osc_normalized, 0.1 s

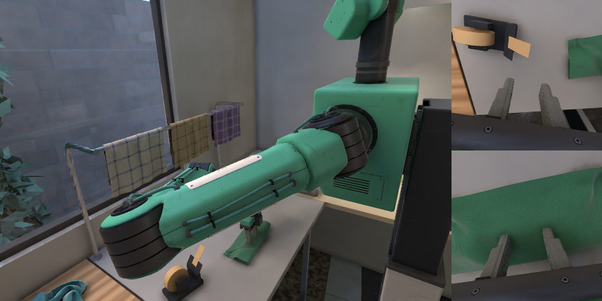R 407 31 26, -1 -1 -100, 9 -100 1, 43. L 433 271 202, 0 -1 -100, -23 -97 1, 35. Base. Camera -40 773 730, 56 -75 -34, -81 -58 -5

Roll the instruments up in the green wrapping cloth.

[0.000, 0.000, 0.000, 0.000, 0.000, 0.000, 0.22, 0.000, 0.000, 0.000, 0.000, 0.000, 0.000, 0.37, 0.000, 0.000, 0.000]
